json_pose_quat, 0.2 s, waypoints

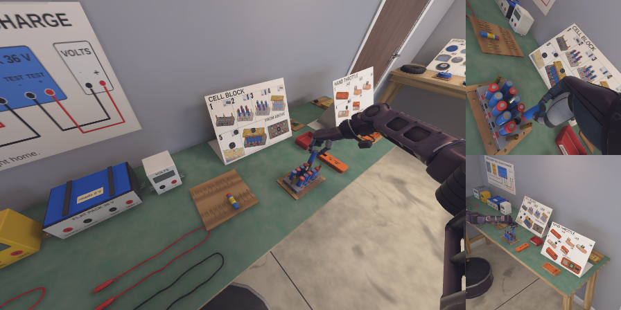R 604 -218 126, 1 5 -100, 34 94 6, 7, tips 13 25 104, 14 51 106, 6 38 53, -9 36 47, -18 35 43. Base. Camera 132 12 526, 70 12 -70, 17 -99 0
{"arm": {"position": [0.604, -0.218, 0.126], "rotation": [0.001, 0.174, 0.984, 0.028], "gripper": 0.007, "thumb": [0.013, 0.025, 0.104], "index": [0.014, 0.051, 0.106], "middle": [0.006, 0.038, 0.053], "ring": [-0.009, 0.036, 0.047], "little": [-0.018, 0.035, 0.043]}, "base": [0.000, 0.000, 0.000]}

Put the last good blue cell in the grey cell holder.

{"arm": {"position": [0.604, -0.217, 0.100], "rotation": [0.002, 0.174, 0.984, 0.029], "gripper": 0.000, "thumb": [0.014, 0.036, 0.101], "index": [0.015, 0.039, 0.102], "middle": [0.005, 0.037, 0.053], "ring": [-0.009, 0.036, 0.046]}}
